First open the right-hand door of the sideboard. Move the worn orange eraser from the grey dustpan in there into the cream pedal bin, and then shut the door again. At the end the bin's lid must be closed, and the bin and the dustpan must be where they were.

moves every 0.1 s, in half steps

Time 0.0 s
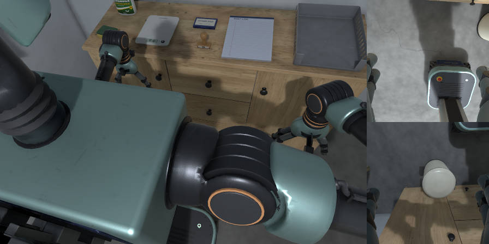C557 R570667332500600500403500526126t500425646i512574647m488574647e587588257 L428685422500600500596500474126t500575645i512426647m488426647e407641347

R498498496 L498498499
L498500499
R499504497e498510499 L498504499e501506503
R498510499e498518499 L498512499e499514502
R498518499e500526500 L498520499e499522502
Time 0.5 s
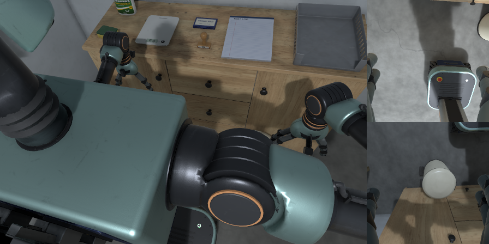C557 R570669332500600500403500526126t500425646i512574647m488574647e587590257 L428687422500600500596500474126t500575645i512426647m488426647e407643347

R498524499e500530500 L498526499e499528502
R499530497e500536500 L498532499e499532502
R498536496e498546499 L498536499e500538500
R497542498e495560497 L498544499e500542500
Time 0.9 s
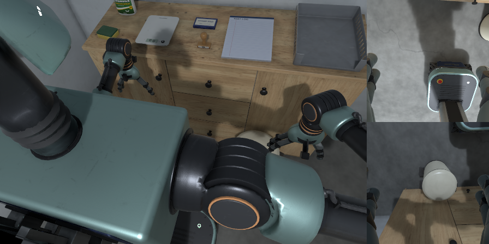C557 R570676332500600499404500526126t500425646i512574647m488574647e587597257 L428695422500600500596500474126t500575645i512426647m488426647e407649347

R497550498e492574494 L498550499e500546500
R499552497e490578493 L498554499e500546500
R499550497e492570494 L498550499e500544500
R498542499e497552498 L497544498e500544500
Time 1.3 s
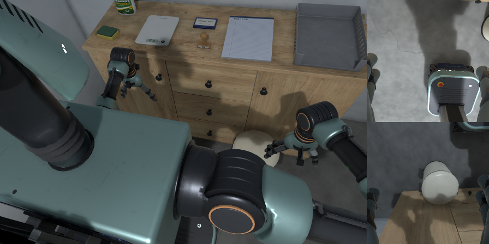C557 R571687332500600500403500526126t500425646i512574647m488574647e586611255 L428706422500600500596500474126t500575645i512426647m488426647e407658347

R497542498e498550499 L498544499e500544500
R498542496e498548499 L498544499e500544500
R498540496e500542500 L498542499e502544501
R499538497e500542500 L498540499e499542502
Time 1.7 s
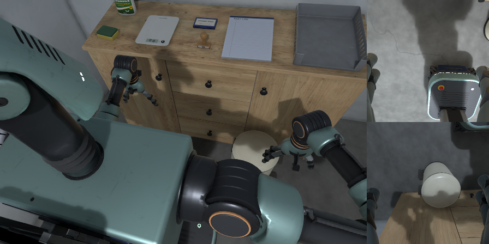C557 R570696332500600499403500526126t500425646i512574647m488574647e586620255 L428715422500600500596500474126t500575645i512426647m488426647e407668347

R498536499e500544500 L498538499e499540502
R498540499e497552498 L498540499e500542500
R498542499e500548500 L498542499e499544502
R499542497e500548500 L498544499e499544502
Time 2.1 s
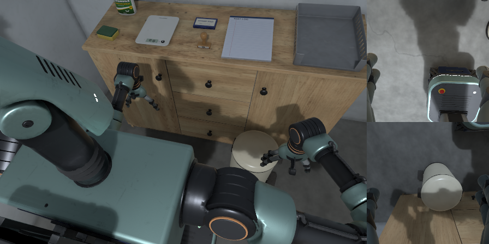C557 R570705332500600500403500526126t500425646i512574647m488574647e586629255 L428724422500600500596500474126t500575645i512426647m488426647e407677347

R499540497e500544500 L498542499e499542502
R498540499e498544499 L498540499e500542500
R498542499e498550499 L498542499e500544500
R497544498e500548500 L498544499e500546500
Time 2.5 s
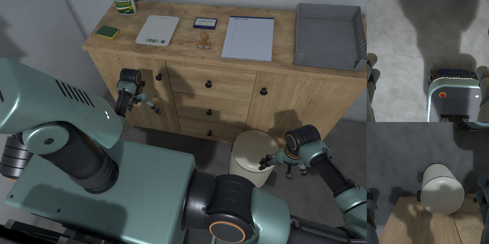C557 R570714332500600500403500526126t500425646i512574647m488574647e586638255 L428733422500600500596500474126t500575645i512426647m488426647e407686347

R499544497e498550499 L498546499e500546500
R499540497e498548499 L498542499e500542500
R498538499e498548499 L498540499e500540500
R498540499e500544500 L498540499e499542502
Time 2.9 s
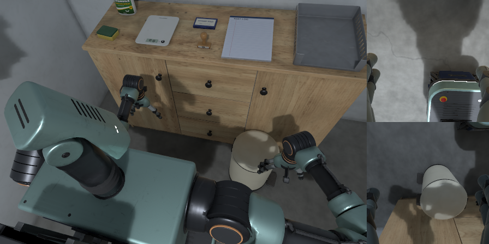C557 R570723332500600499403500526126t500425646i512574647m488574647e585648255 L428742422500600500596500474126t500575645i512426647m488426647e407695347

R498540499e502540501 L498540499e501544503
R499542497e500546500 L498544499e499546502
R499540497e500544500 L498542499e500544500
R498542499e498550499 L498544499e500544500
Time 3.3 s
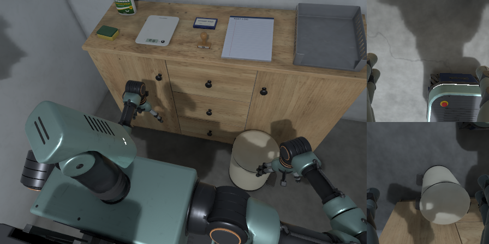C557 R571732332500600499403500526126t500425646i512574647m488574647e586656256 L428751422500600500596500474126t500575645i512426647m488426647e407704347

R497544498e498552499 L500544500e502544501
R498544499e498552499 L500544500e502544501
R499544497e500548500 L498544499e500546500
R499540497e502542501 L498542499e500544500
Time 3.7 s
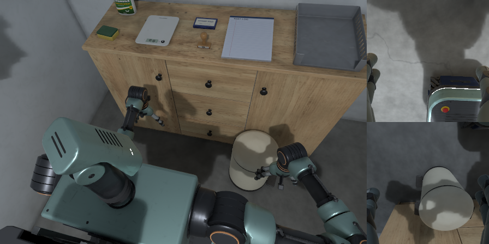C557 R571742332500600499403500526126t500425646i512574647m488574647e586666255 L428760422500600500596500474126t500575645i512426647m488426647e407713347

R498540499e500542500 L498542499e500544500
R498542499e500546500 L498544499e500544500
R498542499e500548500 L498544499e500544500
R499542497e498550499 L498544499e500544500
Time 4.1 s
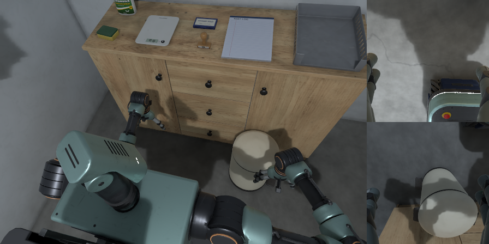C557 R570751332500600500403500526126t500425646i512574647m488574647e586675256 L428769422500600500596500474126t500575645i512426647m488426647e407723347

R499540497e500546500 L500542500e500542500
R498540499e500544500 L500540500e500542500
R498540499e500544500 L500540500e500542500
R498540499e500544500 L498542499e500544500
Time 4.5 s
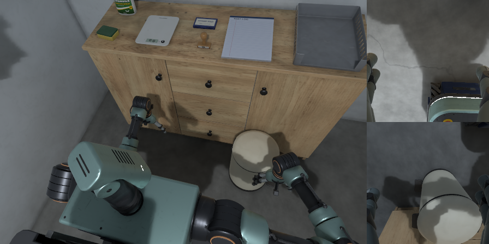C557 R570760332500600500403500526126t500425646i512574647m488574647e586684256 L428778422500600500596500474126t500575645i512426647m488426647e407731347

R499536497e505530503 L498538499e499544502
R499530497e512508508 L498530499e501542503
R498522499e508506506 L498522499e501532503
R498516499e503512502 L498516499e499520502
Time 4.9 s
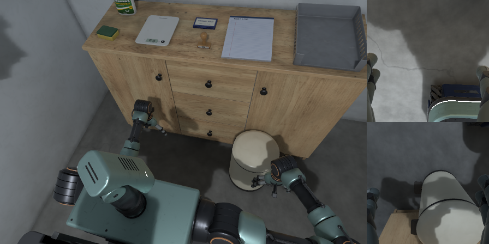C557 R570766332500600499403500526126t500425646i512574647m488574647e587687257 L428784422500600500596500474126t500575645i512426647m488426647e407740347

R498508499e498514499 L500510500e500510500
hold
hold
hold
R499500497
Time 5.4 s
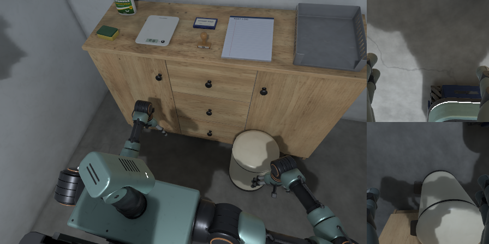C557 R570767332500600500403500526126t500425646i512574647m488574647e587688257 L428785422500600500596500474126t500575645i512426647m488426647e407741347

R499504497e498508499 L498506499
R499512497e500516500 L498514499e500514500
R500522500e500526500 L498524499e499524502
R500530500e500536500 L498532499e499534502
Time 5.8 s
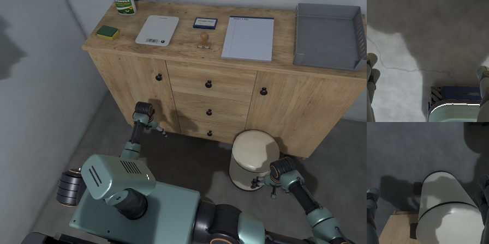C557 R570771332500600500403500526126t500425646i512574647m488574647e587691257 L428789422500600500596500474126t500575645i512426647m488426647e407744347

R498538499e498546499 L500538500e499540502
R498546499e493564495 L500546500e500544500
R498554499e488582492 L500554500e500546500
R499554497e488580492 L498556499e498548499
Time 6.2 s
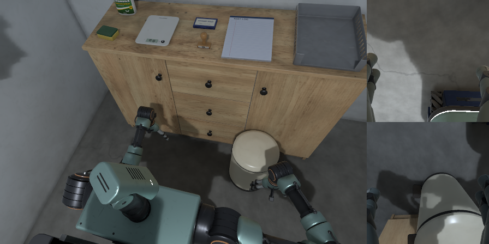C557 R570781332500600500404500526126t500425646i512574647m488574647e586704256 L428800422500600500596500474126t500575645i512426647m488426647e407753347

R499546497e495560497 L498548499e498546499
R498540499e498546499 L498542499e500544500
R498542499e500546500 L498542499e500544500
R500542500e498548499 L500544500e500544500
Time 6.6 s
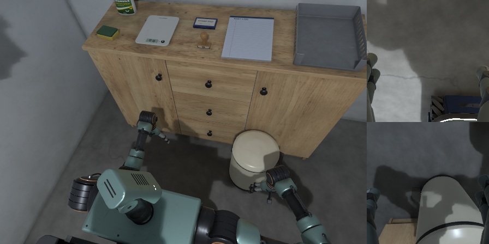C557 R570791332500600500403500526126t500425646i512574647m488574647e586715255 L428809422500600500596500474126t500575645i512426647m488426647e407762347

R501540498e500542500 L500542500e500544500
R500540500e498546499 L500542500e500542500
R498542499e500546500 L498542499e500544500
R498544499e498548499 L498544499e500546500
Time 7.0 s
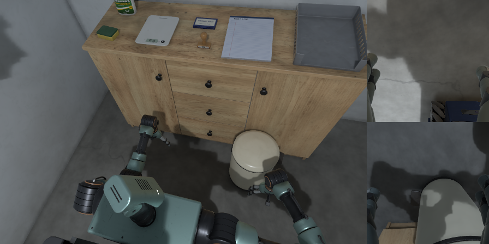C557 R570800332500600500403500526126t500425646i512574647m488574647e586724255 L428818422500600500596500474126t500575645i512426647m488426647e407771347

R499544497e498548499 L500544500e500544500
R499542497e498546499 L500542500e500542500
R498540499e500542500 L500540500e500542500
R500538500e500544500 L500540500e500544500
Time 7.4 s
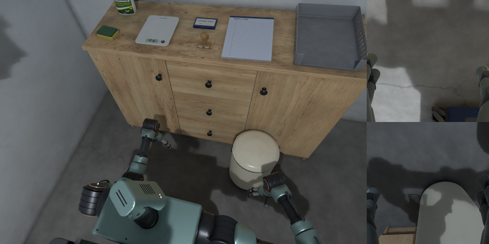C557 R570809332500600500403500526126t500425646i512574647m488574647e586733255 L428827422500600500596500474126t500575645i512426647m488426647e407780347

R500542500e498550499 L498544499e500544500
R500542500e498550499 L498544499e500544500
R498542499e498546499 L498544499e500544500
R498540499e500544500 L500542500e500544500
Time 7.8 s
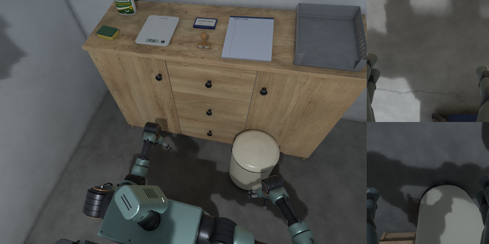C557 R570818332500600500403500526126t500425646i512574647m488574647e585743255 L428837422500600500596500474126t500575645i512426647m488426647e407789347

R498538499e502538501 L500540500e500544500
R500542500e500546500 L500542500e500544500
R501544498e498548499 L500544500e500544500
R501542498e498546499 L500544500e500544500
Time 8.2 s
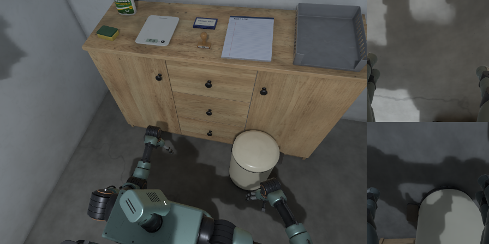C557 R570827332500600499403500526126t500425646i512574647m488574647e586752255 L428846422500600500596500474126t500575645i512426647m488426647e407799347

R498538499e500540500 L500540500e500542500
R498538499e503536502 L500538500e500544500
R498532499e510516507 L500532500e499542502
R501524498e512502508 L500524500e499536502
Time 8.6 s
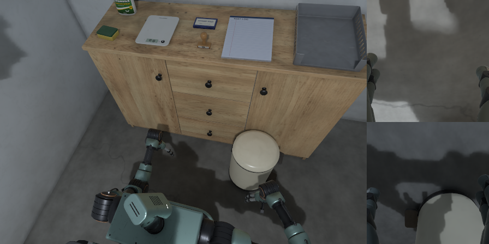C557 R570835332500600500403500526126t500425646i512574647m488574647e587758256 L428853422500600500596500474126t500575645i512426647m488426647e407808347

R500514500e507502505 L498514499e499522502
Re500504500
hold
L500500500
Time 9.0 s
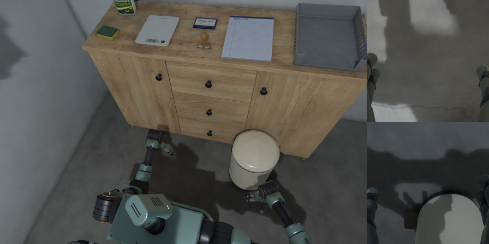C557 R570836332500600500403500526126t500425646i512574647m488574647e588758257 L428854422500600500596500474126t500575645i512426647m488426647e407811347

hold
hold
R517508504499510502500t500503500i500497500m500497500
R535520512499520504500t500505502i500496501m500496501
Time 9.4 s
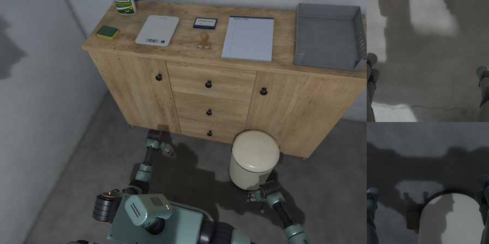C557 R572837332499600499405499531126t500427646i512572647m488572647e587761256 L428855422500600500596500474126t500575645i512426647m488426647e407811347

R550532519499530509500t500503500i500497500m500497500
R557538522498534511500t500504500i500496500m500496500
R559542523498536511500t500502499
R560542522498538511500t500503499i500496499m500496499
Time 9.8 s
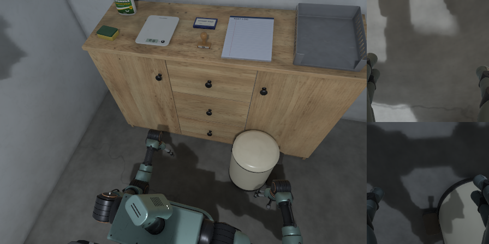C557 R584845337490600499415492552119t500431646i512567647m488567647e580779258 L428855422500600500596500474126t500575645i512426647m488426647e407811347

R562540523498538511500t500503499i500497499m500497499
R563540524498538511500t500503500i500497500m500497500
R562540526499536509500t500501500
R562540526497538508500t500507502i500493501m500493501
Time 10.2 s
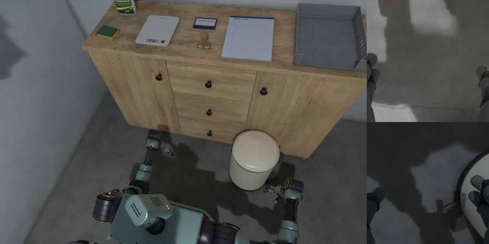C557 R597854342482598501433487573113t500434646i512564647m488564647e575790268 L428855422500600500596500474126t500575645i512426647m488426647e407811347

R561540525497538508500t500501500i500498500m500498500
R561538525499538509500t500507501i500494501m500494501
R556530528500534510500t500498499i500503499m500503499
R547516534504532512500
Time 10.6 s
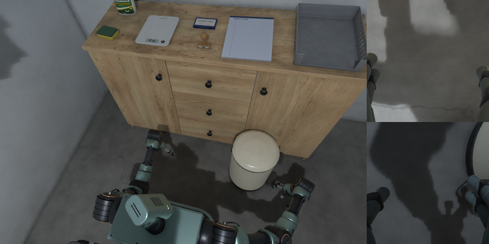C557 R608862348474596506455483588106t500438646i512560647m488560647e572793283 L428855422500600500596500474126t500575645i512426647m488426647e407811347

R530494545509530516500
R515472552514528519500i500502500m500502500
R504456558517524521500
R497448561519524522500
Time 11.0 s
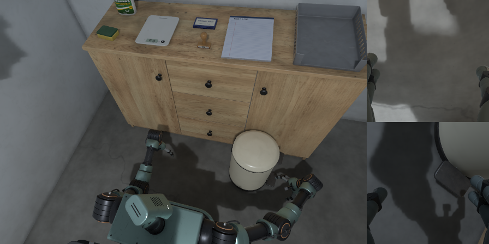C557 R611856359462590521476469592111t500435646i512564647m488564647e574788295 L428855422500600500596500474126t500575645i512426647m488426647e407811347

R492444565520522524500
R493446563520522524500
R491446566522522525500
R492446565520522524500
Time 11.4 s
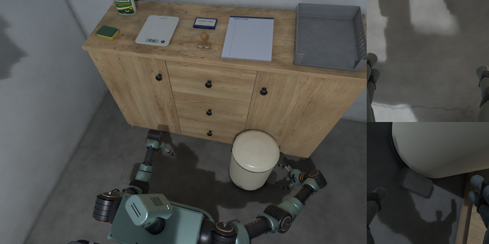C557 R609845373452578540498453588111t500435646i512564647m488564647e575783302 L428855422500600500596500474126t500575645i512426647m488426647e407811347

R491448562520522524500
R492450558519520522500
R493460546515516517500
R495468535511512512500
